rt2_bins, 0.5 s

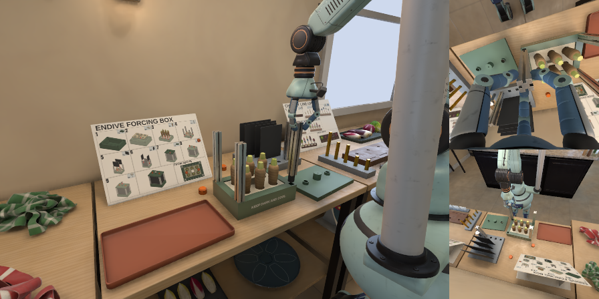R 284 6 280, 0 0 -100, 73 68 0, 23, tips 0 -20 146, 17 10 146, -16 9 146. Base. Camera -180 585 449, 80 -50 -34, -54 -84 0

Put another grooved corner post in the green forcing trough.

0 127 128 125 128 128 129 241 128 128 128 128 128 128 128 128 128 128 128 128
